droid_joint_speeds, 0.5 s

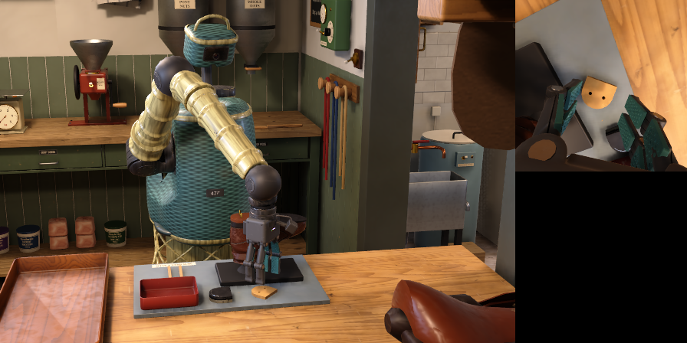R joints 132 -6 19 73 -12 -60 156, 876 13 935, 1 0 -100, 74 -67 1, 66. Torso joints 505. Camera 2426 -343 1629, -94 21 -26, 22 98 0

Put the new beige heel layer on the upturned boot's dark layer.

[-0.01, -0.03, -0.02, -0.03, 0.04, -0.02, 0.09, 0.41, 0.000]
